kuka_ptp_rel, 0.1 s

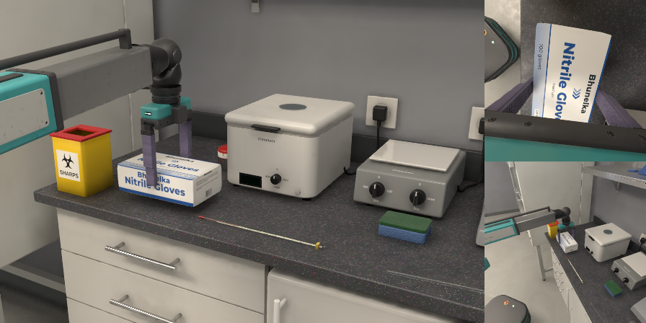R joints 41 94 250 0 -94 -87, 624 -509 72, 0 0 -100, 71 -71 0, 120. Torso joints 668. Camera -605 -343 510, 91 -25 -32, -27 -96 0

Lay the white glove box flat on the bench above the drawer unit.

PTP_REL {A1 -0.23, A2 -0.50, A3 -0.4, A4 0.02, A5 0.51, A6 0.23}
GRIP(115.5)
